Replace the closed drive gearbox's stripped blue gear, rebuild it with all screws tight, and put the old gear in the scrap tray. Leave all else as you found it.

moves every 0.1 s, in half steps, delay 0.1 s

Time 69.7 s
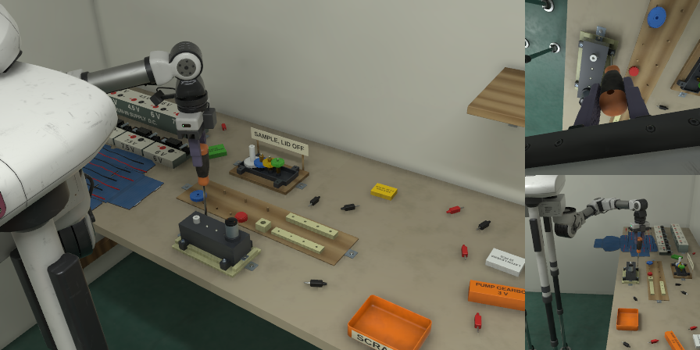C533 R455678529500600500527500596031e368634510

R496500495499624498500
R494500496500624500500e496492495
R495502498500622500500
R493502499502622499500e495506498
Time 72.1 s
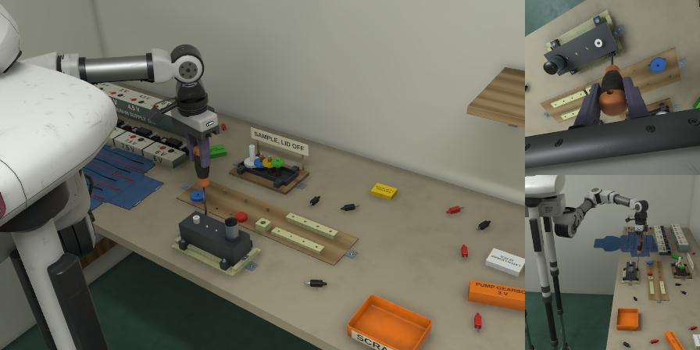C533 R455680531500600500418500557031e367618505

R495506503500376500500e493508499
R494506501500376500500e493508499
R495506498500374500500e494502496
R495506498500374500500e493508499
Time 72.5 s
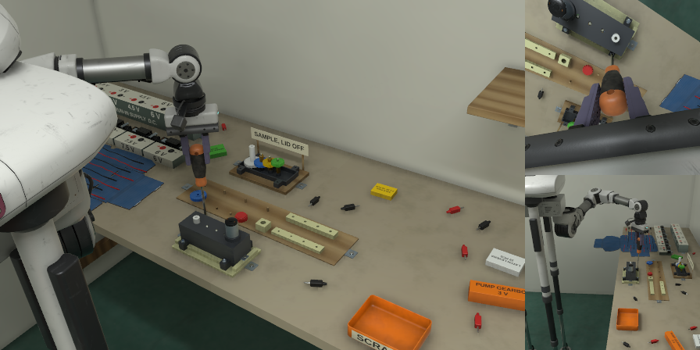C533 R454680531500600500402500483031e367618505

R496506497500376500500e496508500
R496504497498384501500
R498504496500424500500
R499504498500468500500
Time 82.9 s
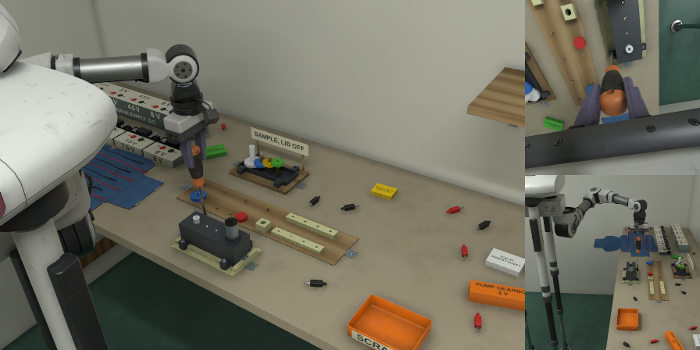C533 R453679530500600500451500413031e366618504

hold
hold
R501492502502550499500
R503482505502600499500e499532512
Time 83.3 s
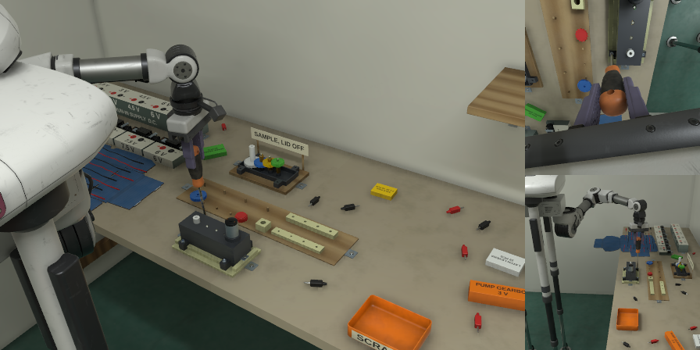C533 R452679530500600500463500407031e365618504

R504486505501622497500e503538514
R506498504499622498500e505538515
R506502504500624500500
R507500501502624499500
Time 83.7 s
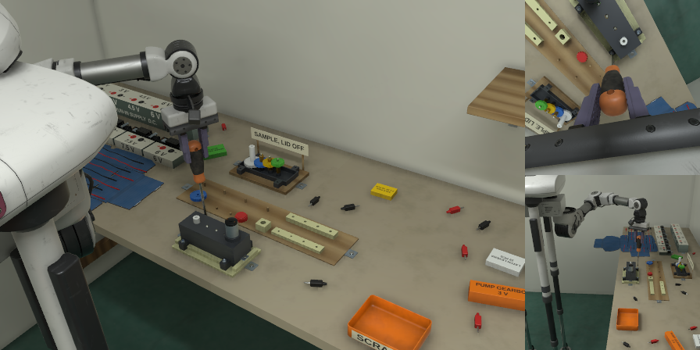C533 R453677531500600500408500461031e366625507

R506500499501622497500
R505500497501622497500
R505500497502624499500
R505500496502624499500
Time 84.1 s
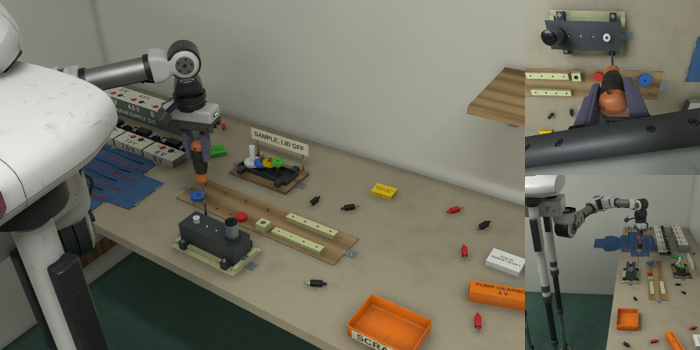C533 R455677531501600500412500548031e367631509

R504500494500624500500e505498502
R504500494500622500500
R501498493500622500500
R498500492499624498500e496496497
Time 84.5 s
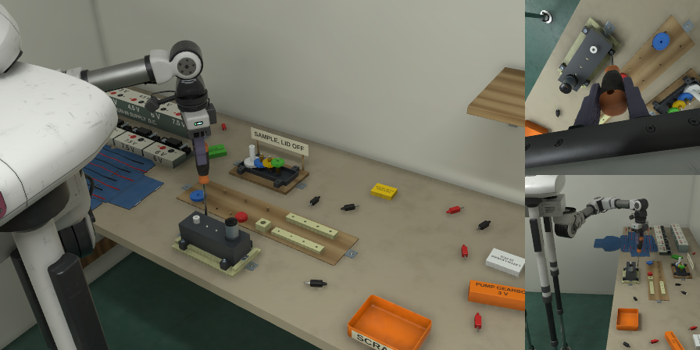C533 R456677530500600500483500598031e368633510

R497500495499624498500e493486495
R496498495501624497500
R496500495502624499500e495502498
R494500496500622500500e496496497
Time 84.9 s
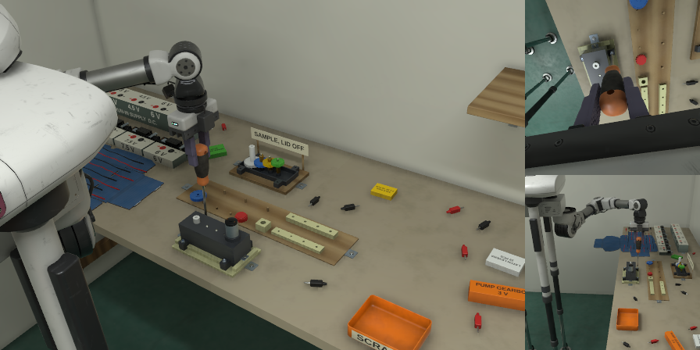C533 R455677529500600500566500575031e367633510

R494500496500622500500
R495502498499624498500e493512499
R494504501501624497500e493494495
R495506503502614499500
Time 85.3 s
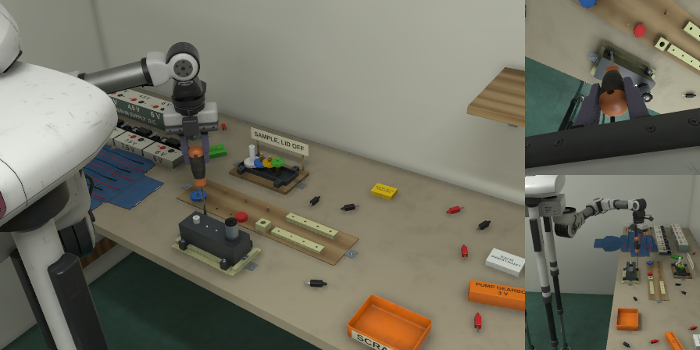C533 R454678528500600500600500495031e366634509

R498508501
R500510500500504500500
R502508499500452500500
R504506500500418500500
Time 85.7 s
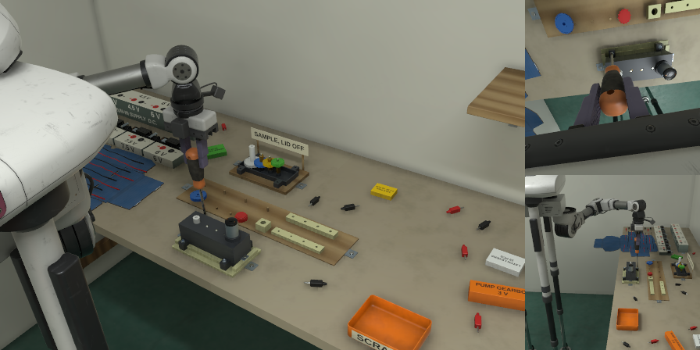C533 R453679528500600500587500450031e365635509

R506506499499394503500
R507506501499382503500
R507506501500376500500
R505506502500376500500
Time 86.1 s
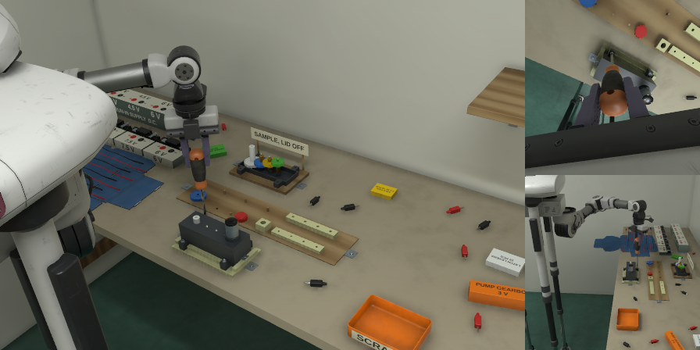C533 R454679528500600500598500518031e366630508

R504506505500376500500
R505506506498376501500e505480497
R504506507498376501500e505478496
R503506505500376500500e503472492
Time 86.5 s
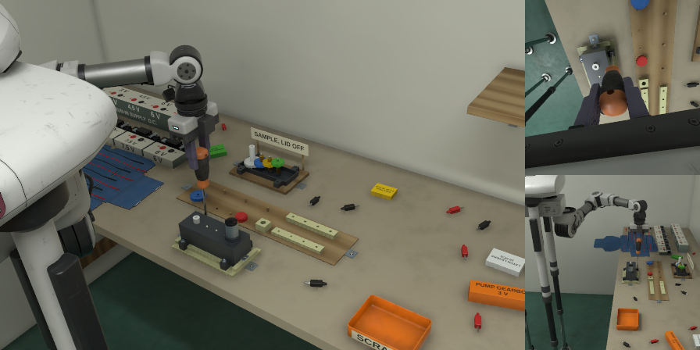C533 R455679529500600500547500588031e367624507

R501506506500376500500
R501506506500376500500e501478493
R499506507498374501500e497500499
R498506505500374500500
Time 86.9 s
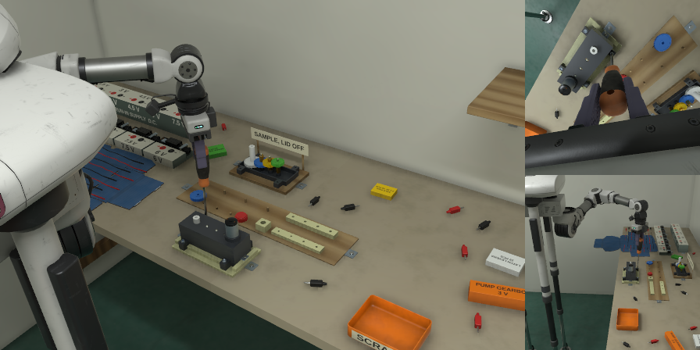C533 R455679530500600500461500592031e368618506

R495506504500376500500e493510499
R495506503500376500500e493508499
R494506501500376500500e492504497
R494506501500376500500e492502497
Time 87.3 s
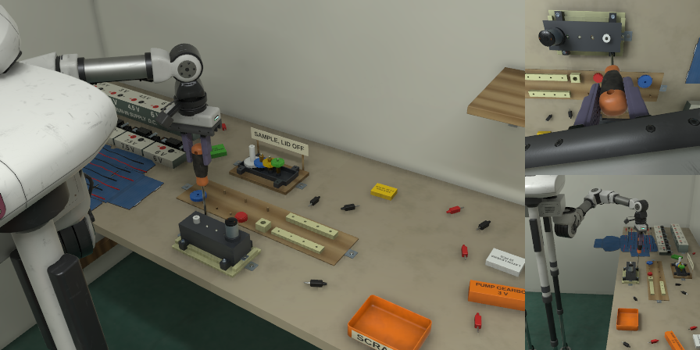C533 R454679531500600500404500526031e367618505

R495506498500376500500e493498495
R495506498500374500500e495494494
R496506495500374500500e493510499
R498504496500384500500e496508500
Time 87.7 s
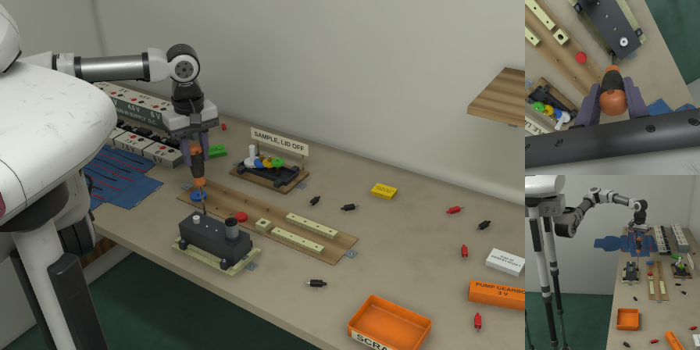C533 R453679531500600500419500441031e366617504

R499504498500426500500
R500504500500470500500
R500504500
hold
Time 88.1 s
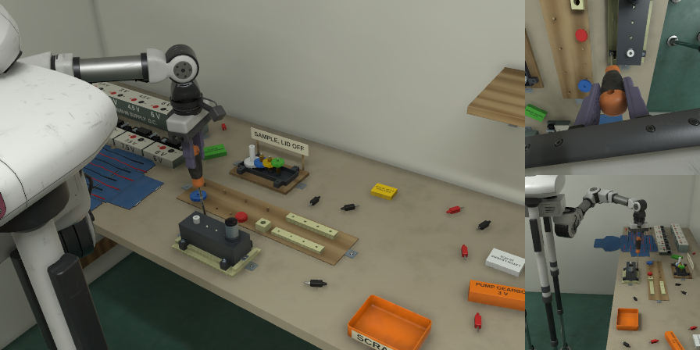C533 R453679530500600500462500407031e366617504

R500502500500508500500
R502492504500550500500
R503482505501596497500
R504486505501618497500
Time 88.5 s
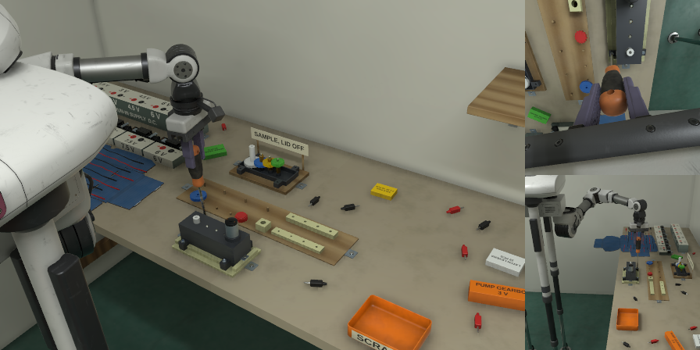C533 R453679530499600500450500413031e366618504

R504496503502622499500
R505502502500624500500
R507502501500624500500
R506500499501624497500e507542514
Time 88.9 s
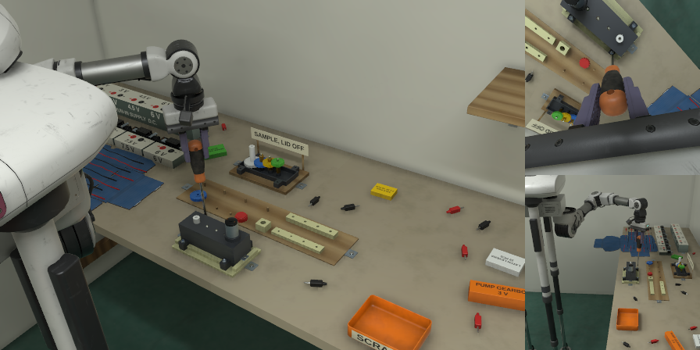C533 R454677531500600500401500483031e366625507

R506498499501622497500
R505500497499622498500
R505500496502624499500
R504500494502624499500e501504502
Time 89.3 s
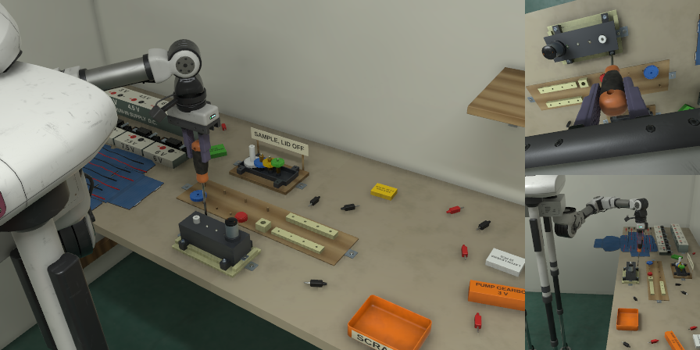C533 R455677531500600500425500566031e367632509

R504500494502624499500e502490499
R501500493500622500500
R499500494499622498500e501510502
R497500495499624498500e496496497
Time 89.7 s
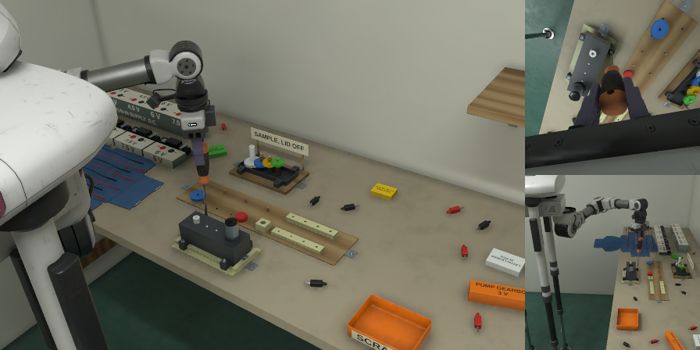C533 R456677529500600500505500600031e368633510

R496498495500624500500
R496498495502624499500e497506499
R496500495501624497500e493492495
R492502497500622500500
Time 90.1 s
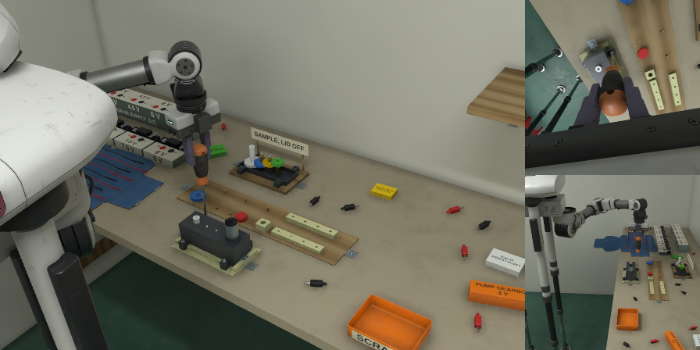C533 R455677528500600500581500558031e367634510

R493502499500622500500e496510500
R496504500499624498500e494498496
R495506503502614499500e493492495
R496506500502564499500
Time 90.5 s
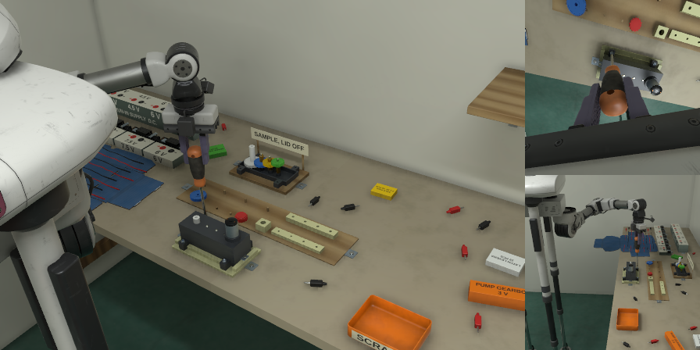C533 R454678528500600499596500473031e366634509

R499510498500506500500
R503510501498452501500
R504508500498416501500
R506506499501392502500
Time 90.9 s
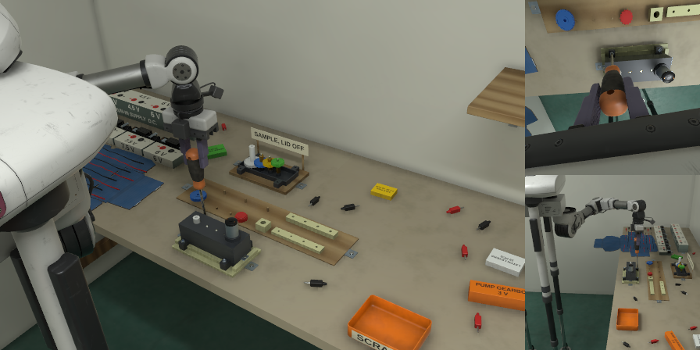C533 R453679528500600500592500460031e365633509

R506506499501382502500
R507506501498376501500
R506506504498374501500
R506506504498376501500e505482497
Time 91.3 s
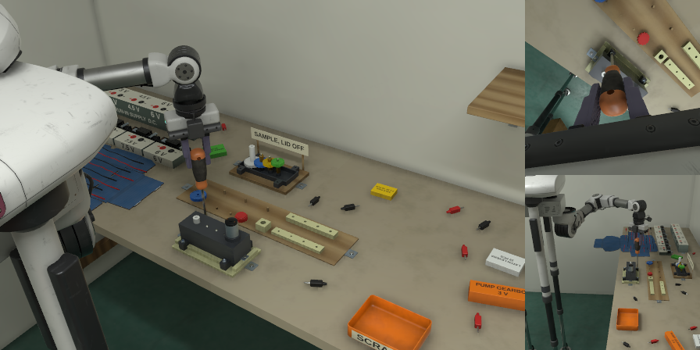C533 R455679528500600500592500539031e366627508

R504506505498376501500
R503506505498374501500
R503506505498374501500
R501506506499376503500
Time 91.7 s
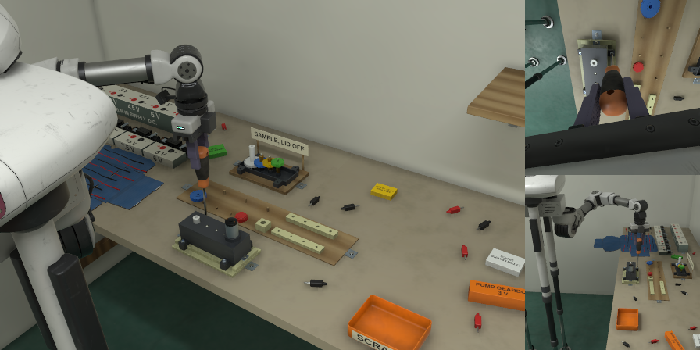C533 R455679529500600500526500596031e367621506

R501506506499376503500e500498500
R498506505500374500500e496508502
R495506504500374500500e495500498
R495506504500374500500e495504498
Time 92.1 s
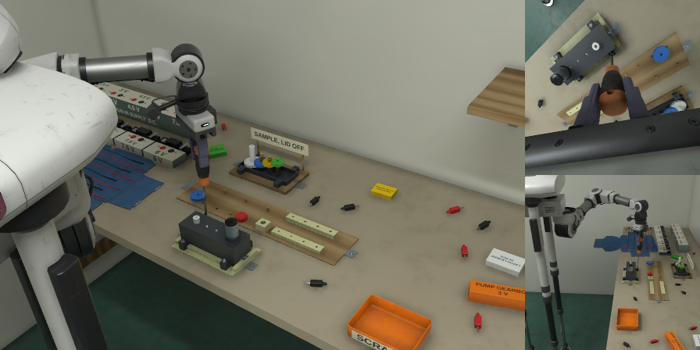C533 R455679530500600500441500581031e368618506

R495506503500376500500
R495506503498376501500e493508499
R494506501500374500500e493506499
R495506498501374502500e495500498
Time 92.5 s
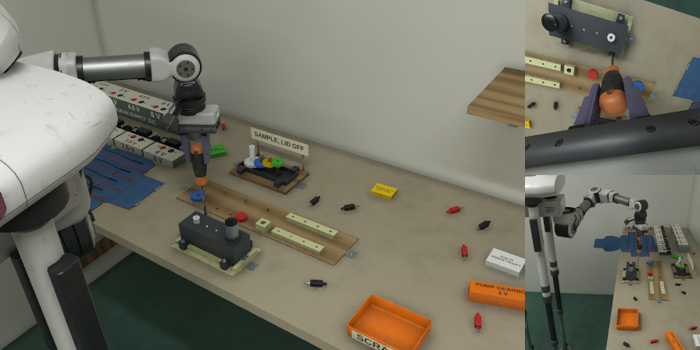C533 R454679531500600500400500505031e367618505

R495506498500376500500e495504498
R496506497498376501500e496508500
R496504495498378501500
R497504495500400500500
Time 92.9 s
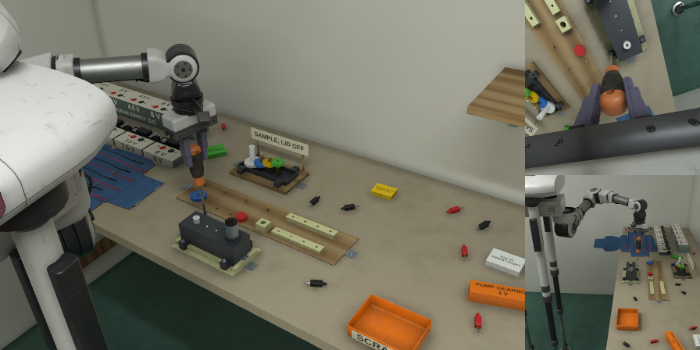C533 R453679531500600500434500425031e366618504

R500504496501430502500
R501504497500462500500e504494498
R500504500
hold
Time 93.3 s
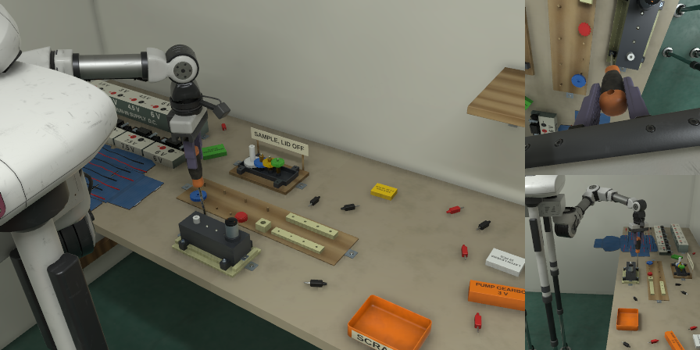C533 R452679530500600500481500402031e366614503

hold
R500492500
R501482502500502500500
R496480506500514500500
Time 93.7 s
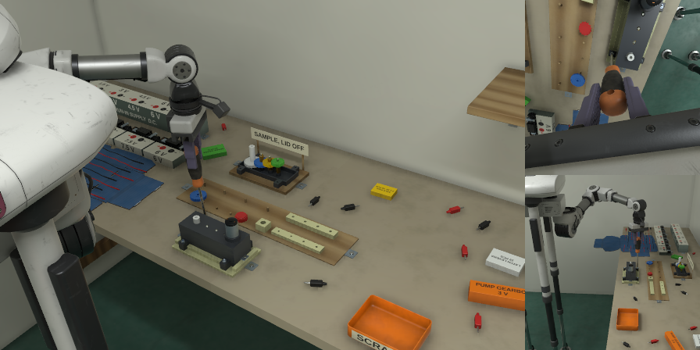C533 R452679530500600500482500402031e366614502

R491486509500532500500
R489492514500566500500
R490496516500598500500
R488498517502614499500
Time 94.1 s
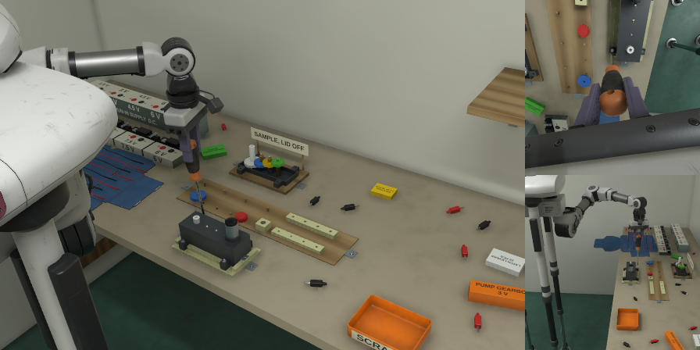C533 R451676532500600500458500409031e365615503

R484498517502616499500
R481498516501616497500
R483500511499618498500
R486500498502618499500e486538503
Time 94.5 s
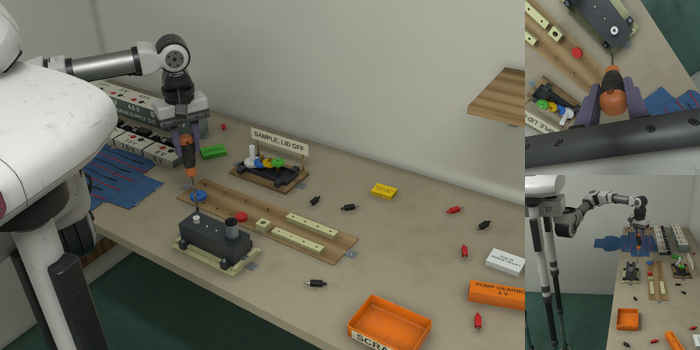C533 R448675535500600500405500470031e362623504

R485500483502618499500e485540501
R484500477502618499500
R485500474500618500500e484522494
R486500471500616500500e482494486
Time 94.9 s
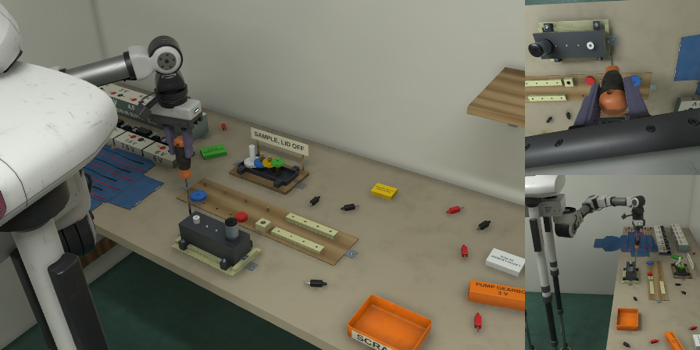C533 R445675533500600500415500553031e359631504

R484500468500616500500e480498485
R482498467500618500500e476498483
R482500467499618498500e478498482
R482500469499618498500e477510485
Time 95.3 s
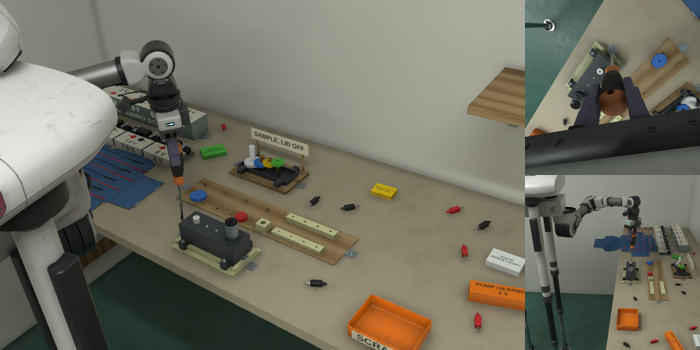C533 R441675525500600500494500600031e353631500

R483498470502618499500e478498482
R483500470500616500500e479500484
R483500470500616500500e482492482
R494500474500618500500e488496490
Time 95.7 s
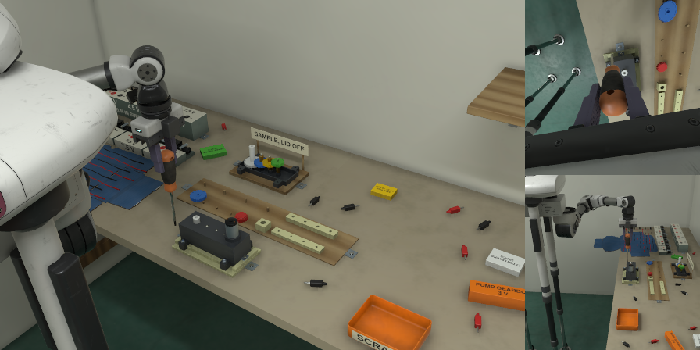C533 R438675520500600500564500577031e350631497

R506498479500618500500e503508505
R511500481500618500500e507496505
R512500483500616500500e505500506
R509498487502616499500e507500505
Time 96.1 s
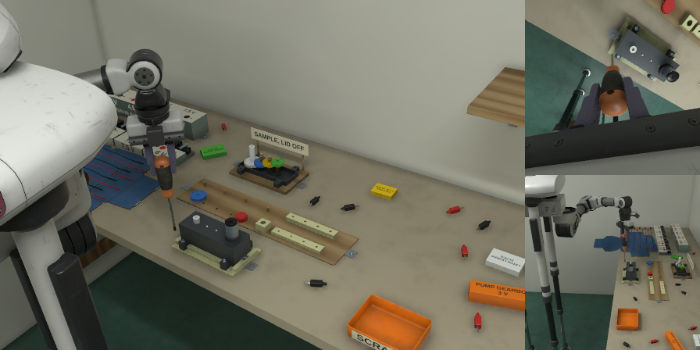C533 R438675515500600500600500502031e350631497

R510500493499616498500e507498505
R509500496500608500500e509506509
R507500496500594500500e508518512
R505500497502566499500
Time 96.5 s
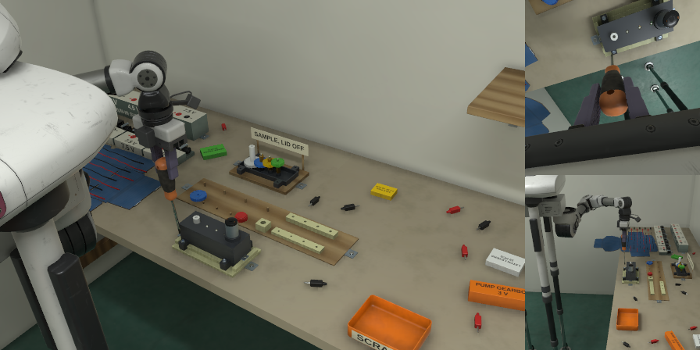C533 R440675512500600500563500423031e352633499

R504500500502538499500
R502500499500518500500
hold
hold
